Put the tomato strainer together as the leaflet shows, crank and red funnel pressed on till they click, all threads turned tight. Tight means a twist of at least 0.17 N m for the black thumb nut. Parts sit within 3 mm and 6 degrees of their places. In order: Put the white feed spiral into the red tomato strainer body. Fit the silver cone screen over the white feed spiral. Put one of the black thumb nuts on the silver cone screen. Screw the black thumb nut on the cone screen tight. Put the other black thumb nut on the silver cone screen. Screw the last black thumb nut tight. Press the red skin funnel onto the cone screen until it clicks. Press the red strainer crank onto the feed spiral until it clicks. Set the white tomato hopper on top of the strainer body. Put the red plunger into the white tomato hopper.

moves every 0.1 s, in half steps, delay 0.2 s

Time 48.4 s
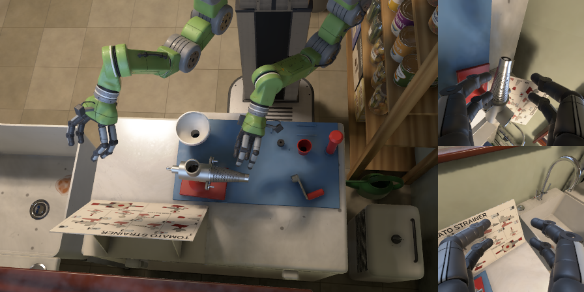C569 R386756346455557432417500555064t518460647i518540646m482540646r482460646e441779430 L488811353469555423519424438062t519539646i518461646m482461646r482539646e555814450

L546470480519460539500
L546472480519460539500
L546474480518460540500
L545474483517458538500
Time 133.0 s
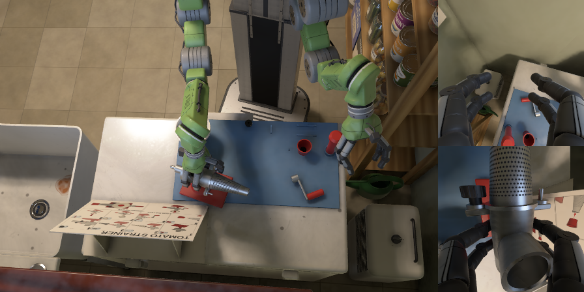C569 R449825345492597478467476409050t518469646i518535646m482535646r482468646e452793431 L567773336514577437402500479062t519539646i518461646m482461646r482539646e549787420

R501474504
Rt500517495m500473492r500526492
hold
R501476502t500519495i500473492m500473492r500528492
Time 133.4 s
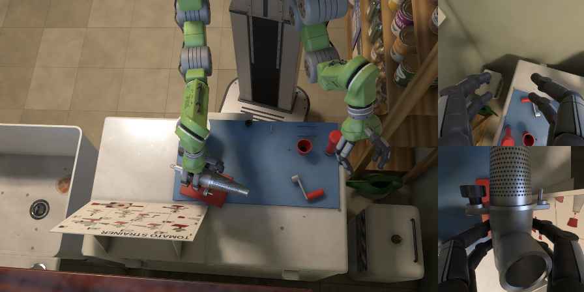C569 R449825345492597478467477409051t518467646i518534646m482534646r482467646e452793431 L567773336514577437402500479062t519539646i518461646m482461646r482539646e549787420

hold
Rt500520494i500472491m500472492r500529491
R501482504
R502482506499498498500m500473492
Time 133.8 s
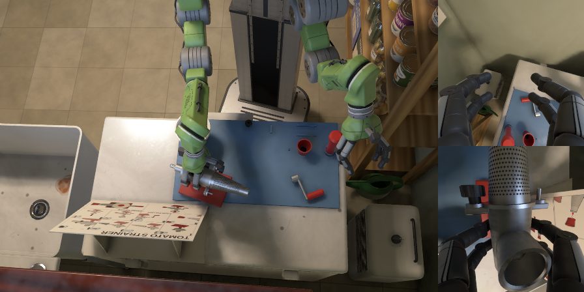C569 R449824345491597478467476408051t518466647i518533647m482533646r482467647e452792431 L567773336514577437402500479062t519539646i518461646m482461646r482539646e549787420

R501482507499496498500
R501484510499494498500
R500484513499492498500
R500484513499490498500
R502484514499488498500
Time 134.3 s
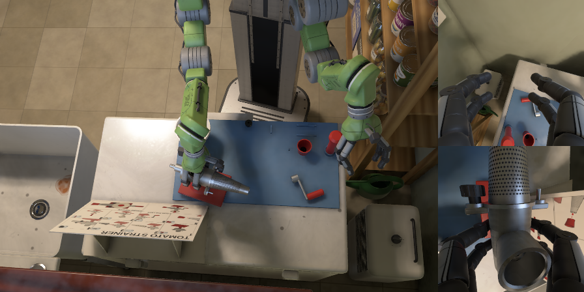C569 R449824345492597478470476408051t518466647i518533647m482533646r482467647e452792431 L567773336514577437402500479062t519539646i518461646m482461646r482539646e549787420

R501468517499484498500
R500470518499484498500
R499476517497486497500
R500486516500486497500
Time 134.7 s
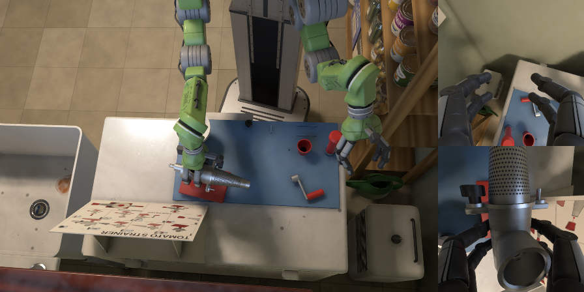C569 R449823347494597477478476405051t518466647i518533647m482533646r482467647e451793433 L567773336514577437402500479062t519539646i518461646m482461646r482539646e549787420

R502488514500488497500
R502490512499490498500
R501498510
R501500507
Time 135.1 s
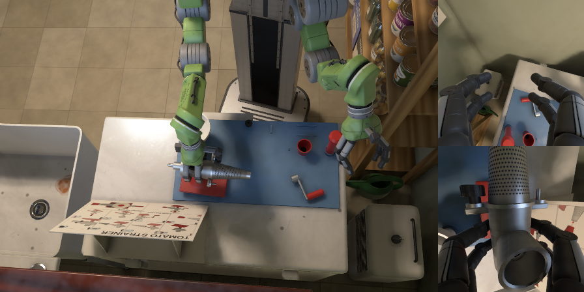C569 R449822350497597477488476404051t518466647i518533647m482533646r482467647e451793435 L567773336514577437402500479062t519539646i518461646m482461646r482539646e549787420

R500498506
R501492504
R502492506
hold
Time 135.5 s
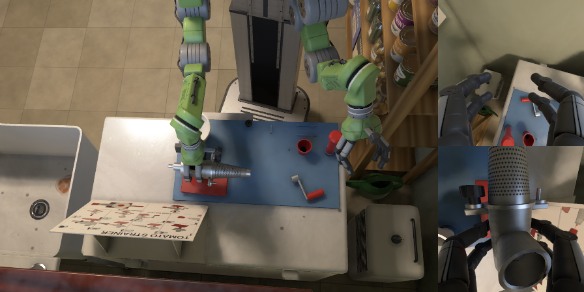C569 R449824350497597476490476403051t518466647i518533647m482533646r482467647e450795436 L567773336514577437402500479062t519539646i518461646m482461646r482539646e549787420

hold
R504506505500500500500t500512497i500483496m500483496r500518496 L483512499503506497500t500496500i500504500m500504500r500496500
Rt500502500i500497500m500497500r500503500 L462526493507514496500t500490500i500510500m500510500r500490500
Rt500499500i500501500m500501500r500499500 L443538485512522495500t500488500i500512500m500512500r500488500
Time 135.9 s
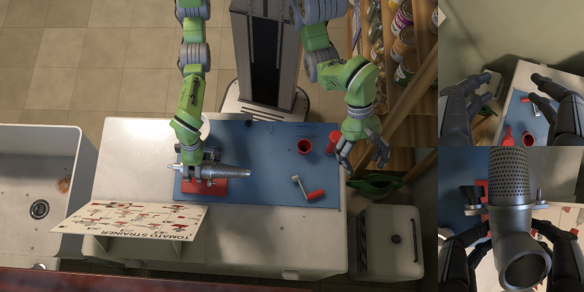C569 R449825350497597476490476403051t518466647i518533647m482533646r482467647e450795436 L567773336514577437402500479062t519539646i518461646m482461646r482538646e549787420

Rt500499500i500501500m500501500r500499500 L432546479515526493500t500497500i500505500m500505500r500495500
Rt500499500i500501500m500501500r500499500 L418554475516532491500t500487497i500520495m500520495r500480495
Rt500499500i500502500m500502500r500499500 L406562475518536490500t500497500i500503500m500503500r500497500
Rt500493500i500507500m500507500r500493500 L401566485521538490500t500492499i500511498m500511498r500489498e477508482
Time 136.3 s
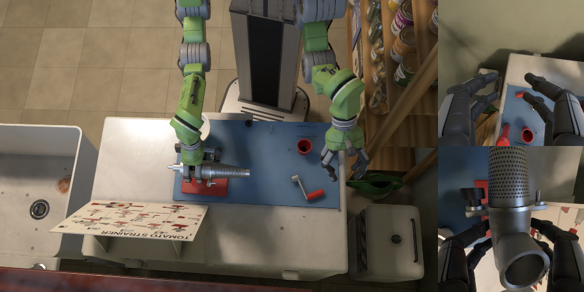C569 R449824350497597475490475404056t518463647i518536647m482536647r482464647e450795436 L554782332508582443400507495042t519529646i518471646m482471646r482528646e546788419

R500502506t500487499i500514499m500513499r500487499 L400568496522540489500t500504501i500494502m500494502r500507502e477508485
R501480510t500488500m500512500 L402570514522540489500t500503502e475514495
R502454514e500490500 L405570530521540490500t500504502m500494502e479506512
R500430518t500498500i500503500m500503500r500497500e500496494 L412568548521540490500t500501501i500497501r500503501e484500524
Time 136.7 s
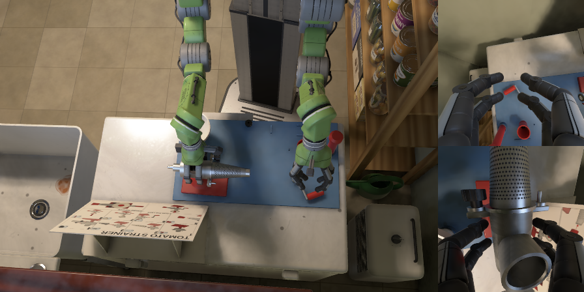C569 R449824351497597476490476403075t518454646i518545647m482545647r482455647e450795436 L533796329501590456404513525029t519524646i518479645m482478645r482521645e541790416

R493412516499504498500 L417566560521540490500
R467408492491520492500 L425564569521538490500
R439412462483536486500 L428562576521536490500
R422420445478546480500 L435560584519534492500
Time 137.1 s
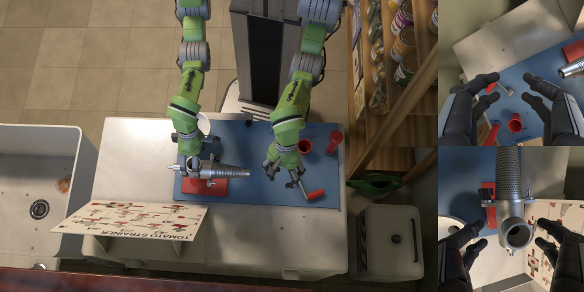C569 R448809353498597474487474404084t518450647i518550646m482550647r482450646e450791434 L515810340498595470416515553036t519526647i518474647m482474647r482526647e537792420

R418426441475548479500 L441556592519532492500
R418430446473550481500 L450552599518528493500
R421430456473552481500 L457548604518526493500e513506544
R427434473473550481500 L460546607516526494500e517508538
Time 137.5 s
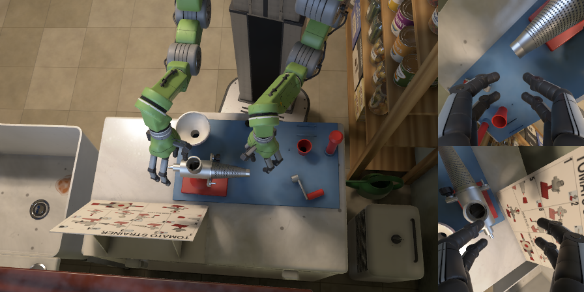C569 R432792341500592460454464419084t518450647i518550647m482550647r482450646e444782427 L501822358499599483433512573036t519526647i518474647m482474647r482526647e537793428

R432440487473550481500 L461546606516526494500
R434444503473550481500 L465544601516524494500
R440448516473550481500 L467540591516520494500
R445452531473550481500 L472534579512518495500
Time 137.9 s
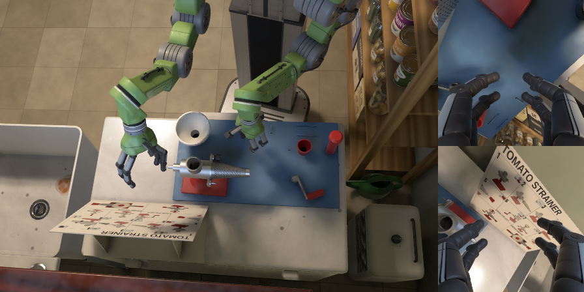C569 R417778335496583445423462449084t518450647i518550647m482550647r482450646e437778424 L493832380502600494449507586036t519526647i518474647m482474647r482526647e540795437

R450456543473550481500 L478526563510514497500
R455460559475550482500e505502556 L485520547509510498500e503498503
R458464572475550482500e509510558 L487514532504508499500e501502502
R464466588476550481500 L494508518503504500500e500504500
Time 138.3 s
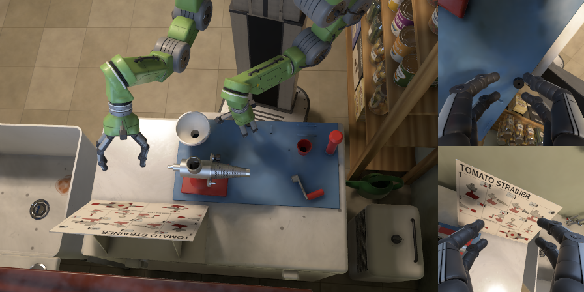C569 R405767342485573433406468487084t518450647i518550647m482550647r482450646e434779430 L487838396506600501460502591036t519526647i518474647m482474647r482526647e543794440

R469472600476550481500
R471476603477546482500
R476480599480542483500 L500502500
R482484584483536486500
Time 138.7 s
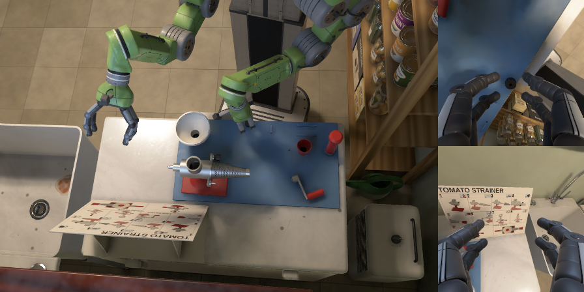C569 R397760360469563429405483527084t518450647i518550647m482550647r482450646e436783443 L486840399507600503462500592036t519526647i518474647m482474647r482526647e543795440

R484488568488530489500
R489494549492520491500
R493496535495514494500
R496500519497508497500
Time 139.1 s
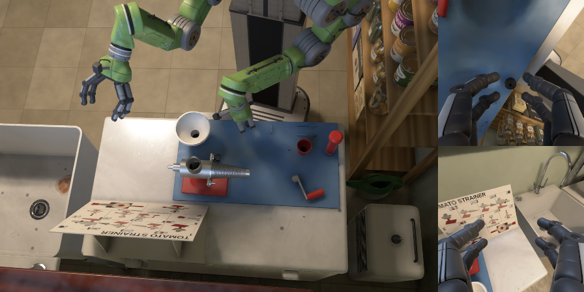C569 R393756377458558430413497550084t518450647i518550647m482550647r482450646e440786454 L486840399507600503462500592036t519526647i518474647m482474647r482526647e543795440

hold
hold
hold
L501514502
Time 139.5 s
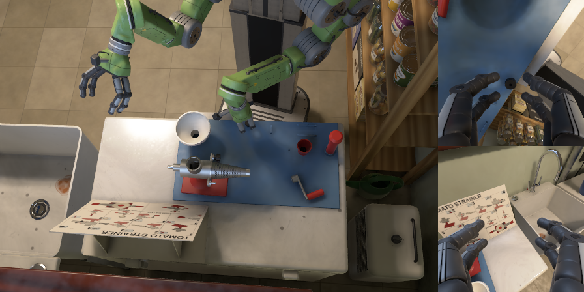C569 R392756380456557431416500554084t518450647i518550647m482550647r482450646e441786457 L486840399506600503462500592036t519526647i518474647m482474647r482526647e543795440

L501528502
L503538503
L503540503
L504534502
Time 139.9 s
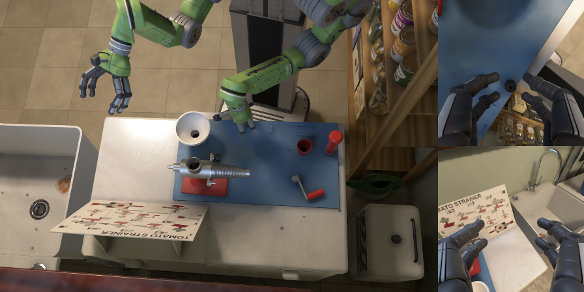C569 R392756380456558431416500554084t518450647i518550647m482550647r482450646e441786457 L486843399507600503462500592036t519526647i518474647m482474647r482526647e543796441

L501528502
L501520502
L501514502
L501508502
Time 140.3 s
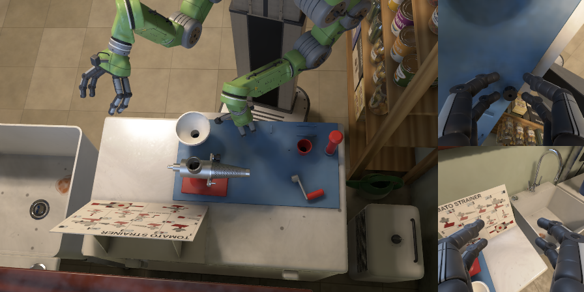C569 R392756380456558431416500554084t518450647i518550647m482550647r482450646e441786457 L486850399507600503462500592036t519526647i518474647m482474647r482526647e544800441

hold
hold
Lm500510500r500491500
Lm500508502r500492502
L500502500m500508501r500492501
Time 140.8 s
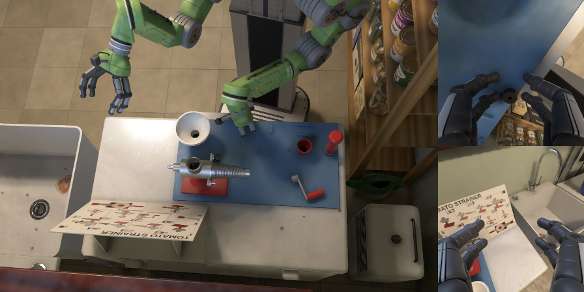C569 R392756380456558431416500554084t518450647i518550647m482550647r482450646e441786457 L486851399507600503462500592036t519526647i518474647m482474647r482526647e544801441

Lm500510500r500490500
Lm500512498r500488498
Lm500512498r500488498
Lm500513497r500487497
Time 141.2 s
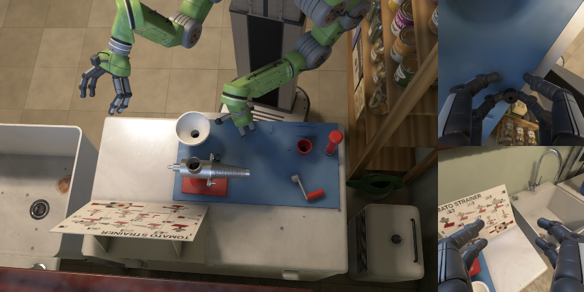C569 R392756380456558431416500554084t518450647i518550647m482550647r482450646e441786457 L486851399506600503462500592036t519526647i518474647m482482649r482518649e544801441

hold
Lm500513496
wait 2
L501498502
L501492502
L500486500
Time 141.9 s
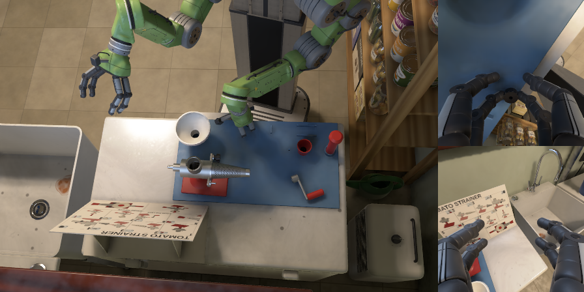C569 R392756380456558431416500554084t518450647i518550647m482550647r482450646e441786457 L486851399507600503462500592036t519526647i518474647m482483650r482518650e544801441

L500482500
L500474500
L501470502
L500480500
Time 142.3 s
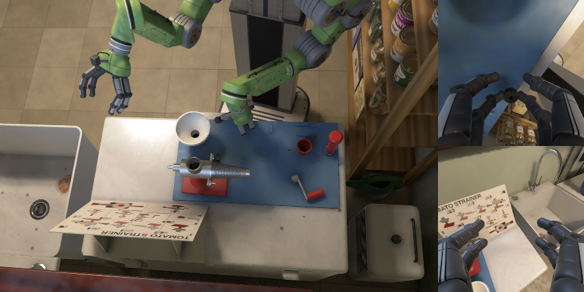C569 R392756380456558431416500554084t518450647i518550647m482550647r482450646e441786457 L486847399507600503462500592036t519526647i518474647m482483650r482518650e544799441

hold
hold
hold
L498480494497500505500
L491454486492500509500e499492498
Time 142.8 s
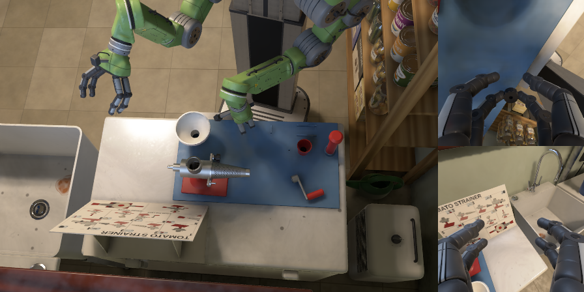C569 R392756380456558431416500554084t518450647i518550647m482550647r482450646e441786457 L486843399506600503462500592036t519526647i518474647m482483650r482518650e544797441

L486432480489498512500e493486495
L481420474489498515500
L478408461492494522500e480476483
L476402447498492528500e472478474
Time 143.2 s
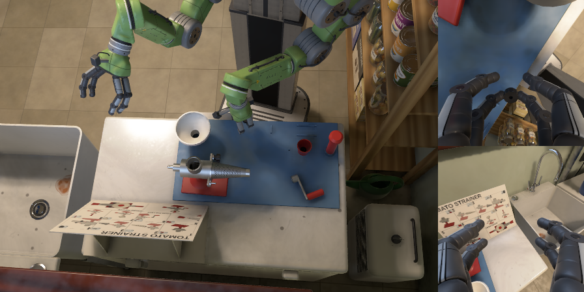C569 R392756380456558431416500554084t518450647i518550647m482550647r482450646e441786457 L484835396501600498461502592036t519526647i518474647m482483650r482518650e544795441

L477414436507488533500e468480462
Re496502493 L480436430518486537500e471482454
L484456432524484537500e477488448
L487466435527484538500e485490445
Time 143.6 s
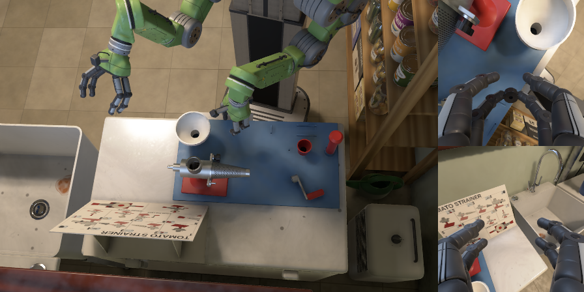C569 R392756380456558431416500554084t518450647i518550647m482550647r482450646e441786457 L479815386482598496456495590036t519526647i518474647m482483650r482518650e539791436

L488472437528486536500e489494444
L491474437527486535500e495496441
L492478438527486535500
L491482440530486535500
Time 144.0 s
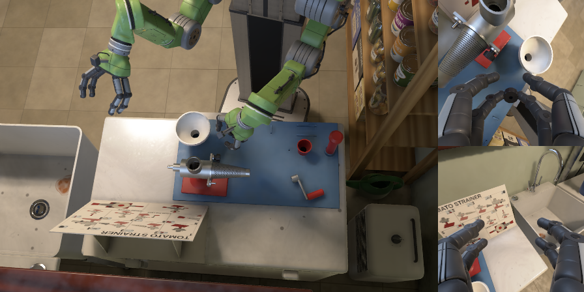C569 R392756380456558431416500554084t518450647i518550647m482550647r482450646e440786456 L475807372456589512452466581036t519526647i518474647m482483650r482518650e535788424

L491486442531486534500
L492488444531484534500
L493490445533484533500
L495492447533486533500
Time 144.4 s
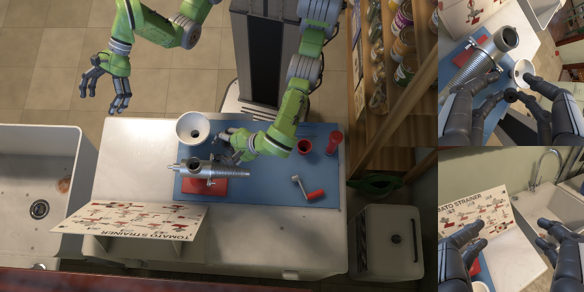C569 R392756380456558431416500554084t518450647i518550647m482550647r482450646e440786456 L472801360434571524457438566036t519526647i518474647m482483650r482518650e535787412

L495496447533486533500
L496500449533486533500
L496502451533484530500
L495506454534484528500
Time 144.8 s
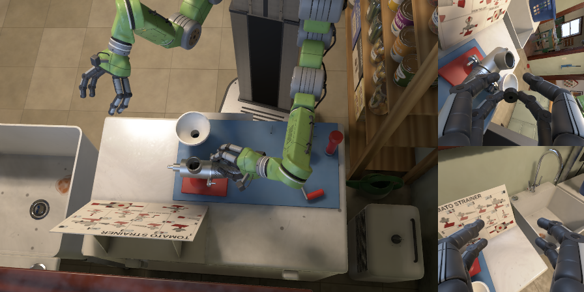C569 R392756380456558431416500554084t518450647i518550647m482550647r482450646e440786456 L471798348417547531469416544036t519526647i518474647m482483650r482518650e537786402

L497510456536484527500
L495512457537484529500
L496518459538484526500
Re501498502 L499528464538484523500e503524485
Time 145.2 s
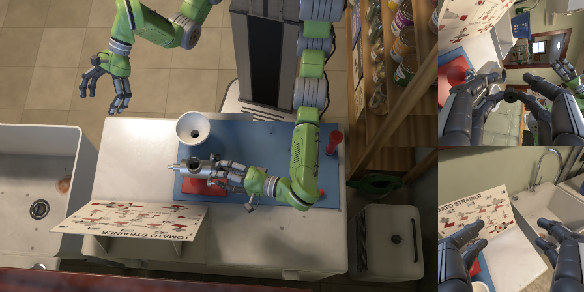C569 R392756380456558431416500554084t518450647i518550647m482550647r482450646e440786456 L470798337407520531485403518036t519526647i518474647m482483650r482518650e538787394

L506552476540484516500
L514580491542486509500
L518596509534490500500
L518600521525494492500
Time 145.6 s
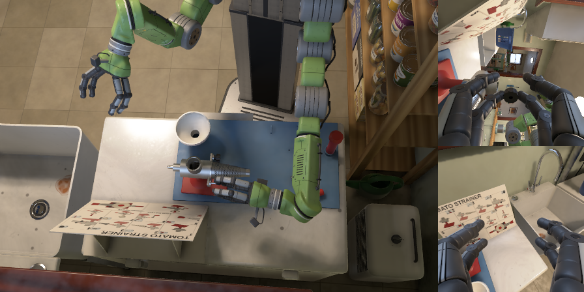C569 R392756380456558431416500554084t518450647i518550647m482550647r482450646e440786456 L470802329403496522501401489036t519526647i518474647m482483650r482518650e539790390

L509586523518498490500
L498566520514500491500
L483538514508500494500
L477516509
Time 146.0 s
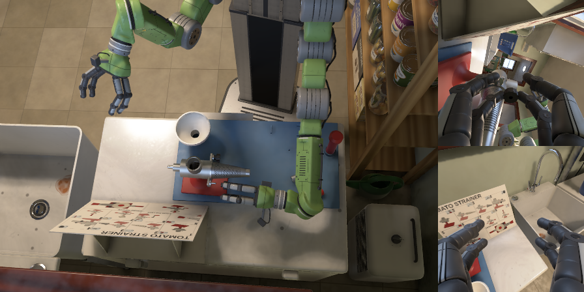C569 R392756380456558431416500554084t518450647i518550647m482550647r482450646e440786456 L473821331402495517500405469036t519526647i518474647m482483650r482518650e541796392

L481502506
hold
hold
L501502502
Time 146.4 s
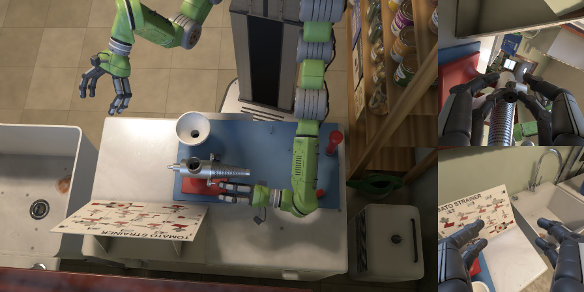C569 R392756380456558431416500554084t518450647i518550647m482550647r482450646e440786456 L470826333401497517497406466036t519526647i518474647m482483650r482518650e539797392

hold
L501502502500498500500
L504500502
L503500503
L497500503
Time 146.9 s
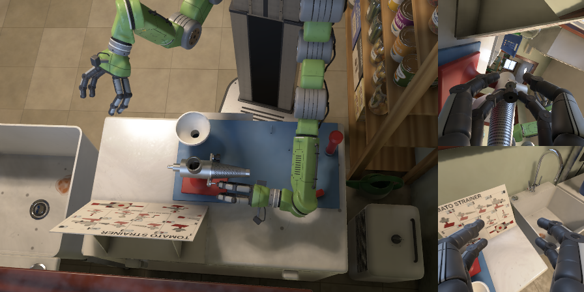C569 R392756380456558431416500554084t518450647i518550647m482550647r482450646e440786456 L470826333401497516497406466036t519526647i518474647m482483650r482518650e539797393

L493502504
L491502502
L491502502
L494500502
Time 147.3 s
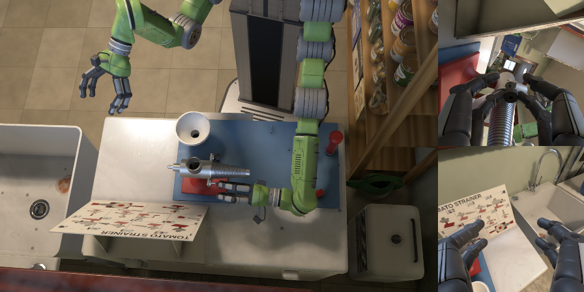C569 R392756380456558431416500554084t518450647i518550647m482550647r482450646e440786456 L469826333401497516498406466036t519526647i518474647m482483650r482518650e539797393

hold
L497502503
hold
hold
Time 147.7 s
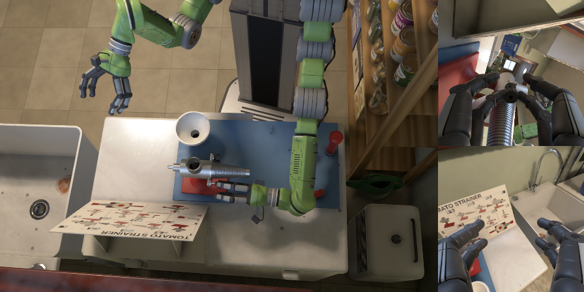C569 R392756380456558431416500554084t518450647i518550647m482550647r482450646e440786456 L468826333401497516498406466036t519526647i518474647m482483650r482518650e538797393

L497500500
L496500501499498498500
L494502502
L494502502
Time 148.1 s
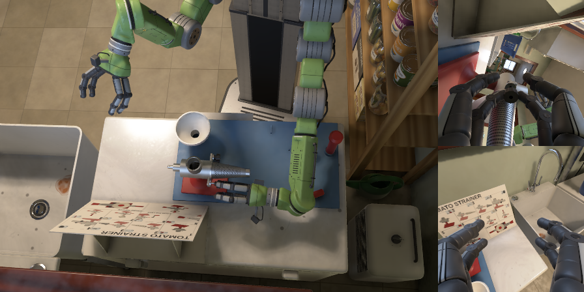C569 R392756380456558431416500554084t518450647i518550647m482550647r482450646e440786456 L468826333401497516498406466036t519526647i518474647m482483650r482518650e538797393

L493502501
L493500501497498500500
L496498501487498500500
L497498500474500501500
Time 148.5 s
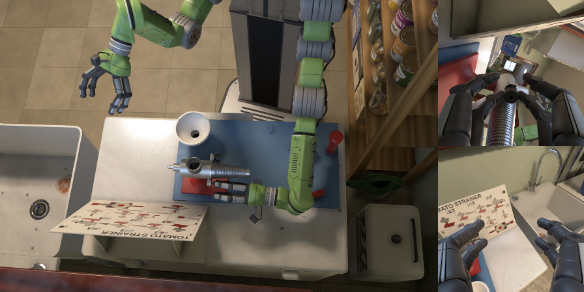C569 R392756380456558431416500554084t518450647i518550647m482550647r482450646e440786456 L466826333401497515497406466036t519526647i518474647m482483650r482518650e538798394

L499496498466500503500
L499496498466500503500
L497496500467500504500
L498496501467500504500
